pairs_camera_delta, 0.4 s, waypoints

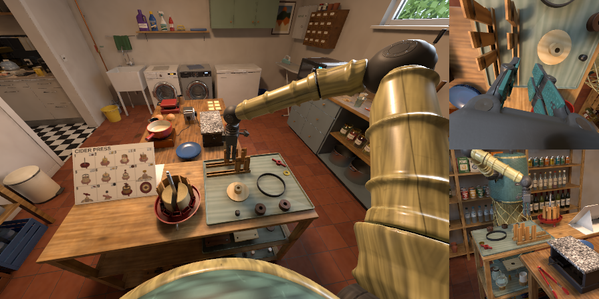R 36 25 810, 0 77 64, -11 64 -76, 27. Base. Head -8 40. Camera 743, 0 -77 -64

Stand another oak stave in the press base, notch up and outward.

position x=+51 y=-16 z=+41 rotation rx=+0.5 ry=-9.8 rz=-9.0 | base forward=+0 left=+0 turn_left=+0.0 | head pan=+0.2 tilt=+0.0
